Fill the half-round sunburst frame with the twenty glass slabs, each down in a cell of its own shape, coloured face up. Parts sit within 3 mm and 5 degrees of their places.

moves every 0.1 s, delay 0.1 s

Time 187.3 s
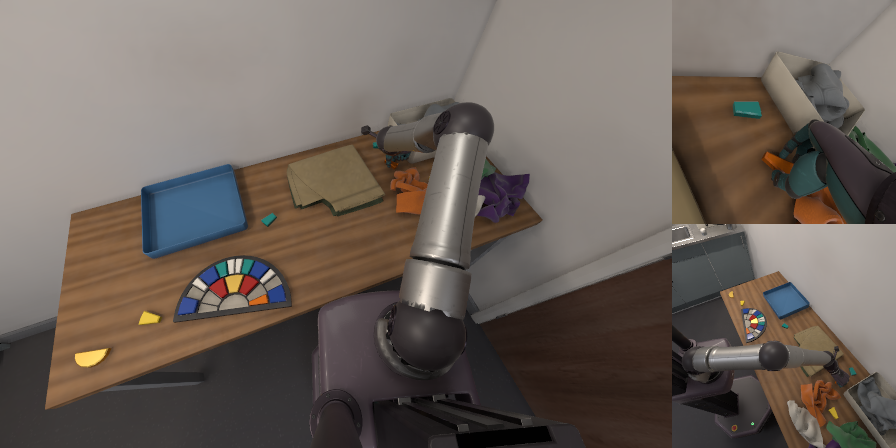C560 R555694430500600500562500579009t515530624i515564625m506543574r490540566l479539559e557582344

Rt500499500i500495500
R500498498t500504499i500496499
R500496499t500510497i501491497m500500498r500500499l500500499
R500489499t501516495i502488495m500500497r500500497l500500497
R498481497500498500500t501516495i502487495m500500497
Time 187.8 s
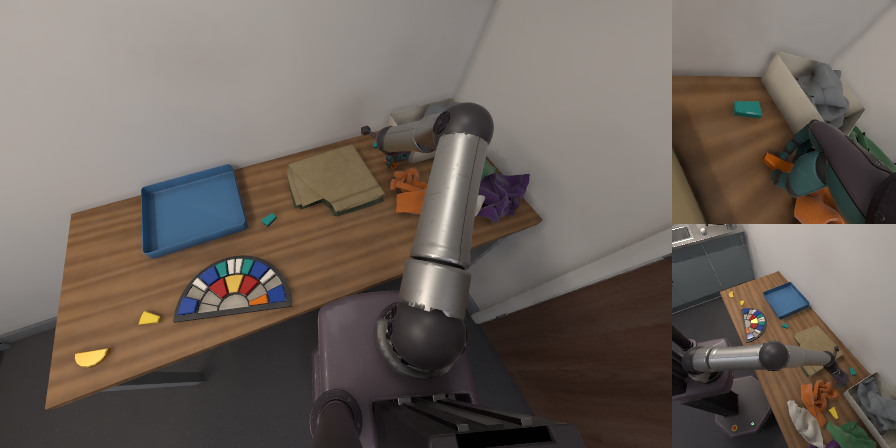C560 R555694430500600500562500579006t515531624i515561625m506544574r490540565l479539559e557582344

R490470489500492500500m500500497r500500497l501500497
R478464478500484500500t502514496m500500497r500500497l501501498
R462465464501472499500m500500497l501501498
R449471452501463500500m500500497r500500497l500500498
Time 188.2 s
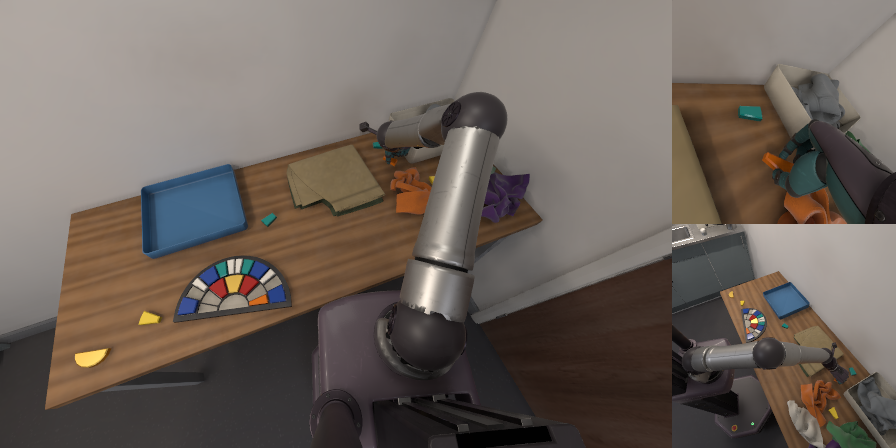C560 R551685427500600500554500584005t515532624i515562625m506544570r490540561l479540555e558575341

R441482442501457500500
R437491437500454501500m500500497r500501497l500500498e508469476
R435497434500452501500e521483480
R434499433500451501500m500500497l500501498e530494484
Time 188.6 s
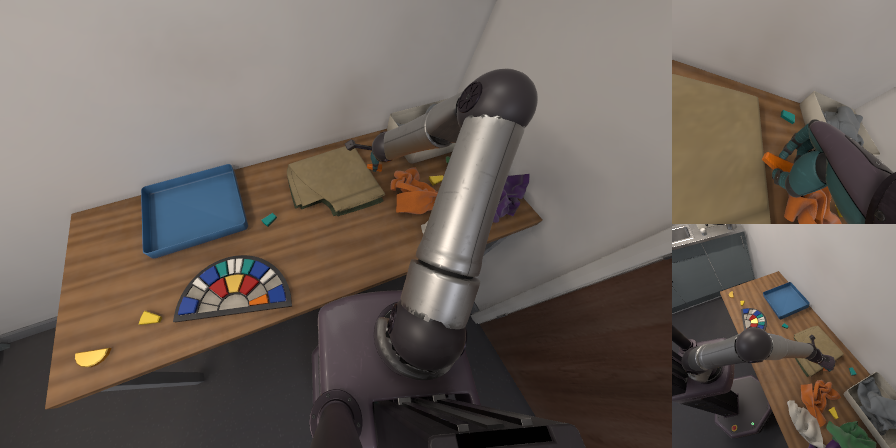C560 R533679411500600502511498599006t515532624i515562625m507544567r491541558l479540553e558560333

R433500434500450501500m500500497r499501498
R432499435501450502500
R432499435501450502500
R433499435500450502500m500501499r500502499l500501499
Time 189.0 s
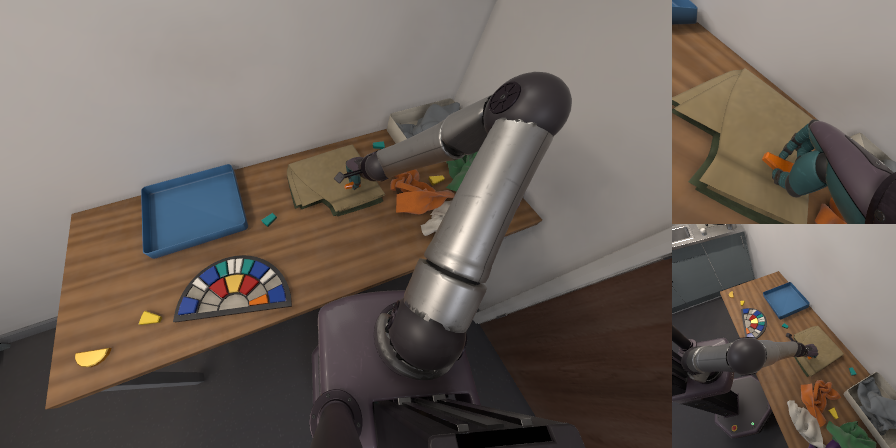C560 R512680390499600502459498591006t515532624i515562625m507544563r490542556l479541551e566559328

R433499436500450502500
R433499436500450502500
R433500436500450503500
R433500436500450503500
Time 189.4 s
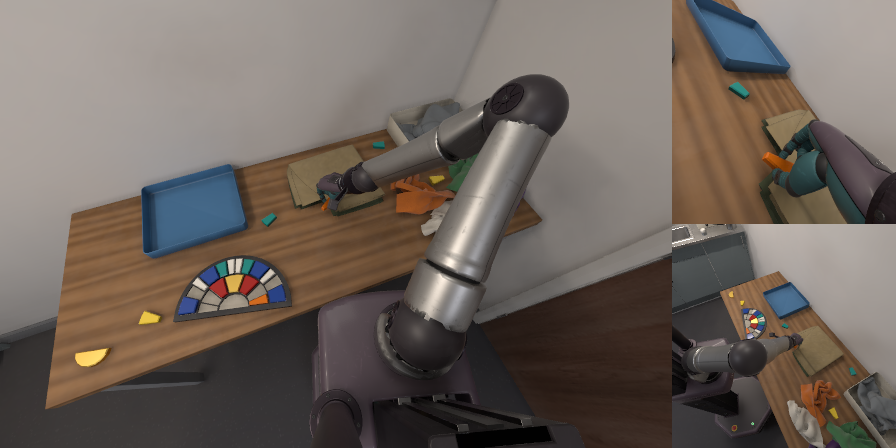C560 R491679371497600501418497558006t515532624i515562625m507545563r490543556l478542550e566560329

R433500436499450502500
R433499436499451502500e451504518
R434499436499451502500e443504517
R434499436499451502500e438507515
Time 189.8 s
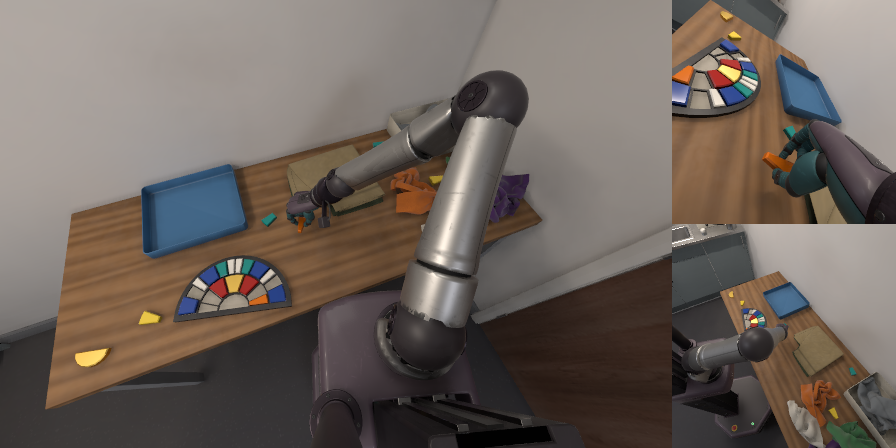C560 R470680351495600498400495508006t515532624i515562625m507545563r490543556l478542550e556562334

R434499436499451502500e433510513
R434499436499451502500
R434499436499451501500
R434499436499451501500
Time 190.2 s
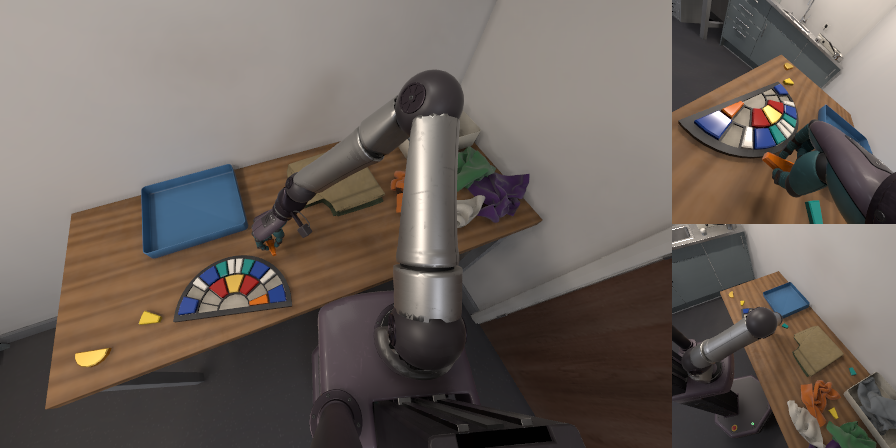C560 R449679331495600495410493456006t515532624i515562625m507545563r490543556l478542550e536564338

R434499436499451501500
R434500436499451501500
R436503437498452501500
R439507439498454500500
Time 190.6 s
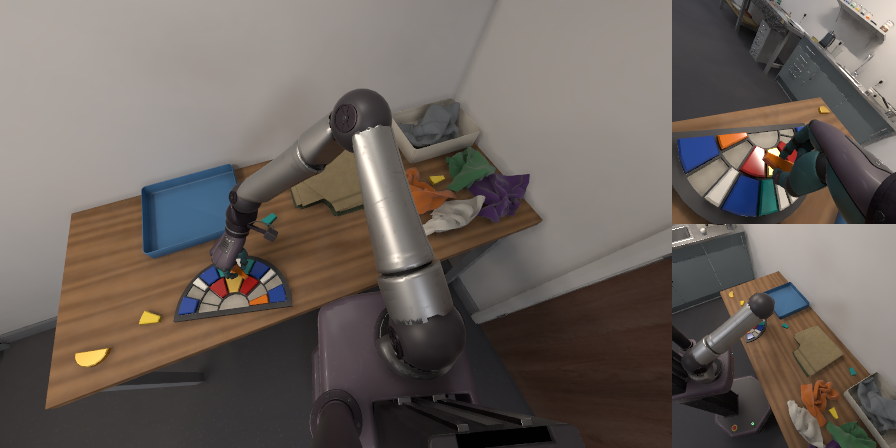C560 R428680312498600492446492416006t515532624i515562625m507545563r490543556l478542550e511571338

R446513446499460500500
R455517454499466500500
R468519466500475501500
R478517477500483501500
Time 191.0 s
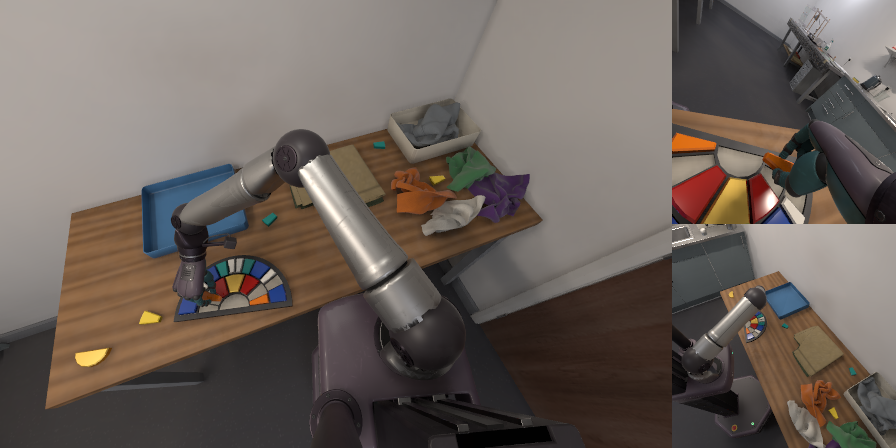C560 R411684296503599490486491401006t515532624i515561625m507545563r490543556l478542550e486584331

R488511487
hold
hold
hold
